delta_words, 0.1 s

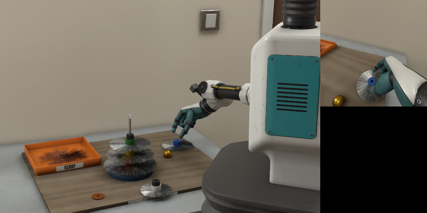R 69 641 1761, -49 84 -21, -41 0 91, 28, tips 15 17 125, 15 77 125, 6 44 74, -10 40 66, -21 39 60. Base. Camera 1468, 0 29 96, 100 0 0

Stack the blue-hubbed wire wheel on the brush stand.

R right 1 down 11 away 3 tipright 1 close 1t500500500i500500500m500500500r500500499l500500500 B500500500
